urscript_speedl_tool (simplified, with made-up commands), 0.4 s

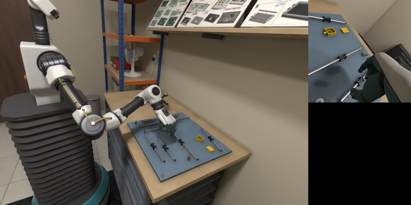R 106 456 620, 0 100 1, 80 0 -61, 27, tips 15 18 124, 15 76 125, 6 44 74, -10 40 66, -21 39 60. Base. Camera 542, 4 42 91, 100 -9 0

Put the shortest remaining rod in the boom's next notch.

speedl(in_tool([-0.073, 0.058, 0.047, -0.02, 0.00, 0.30]), a=5)
rq_move(184)
set_thumb([0.000, 0.000, 0.000])
set_index([0.000, 0.000, 0.000])
set_middle([0.000, 0.000, 0.000])
set_ring([0.000, 0.000, 0.000])
set_little([0.000, 0.000, 0.000])
set_base([0.000, 0.000, 0.000])
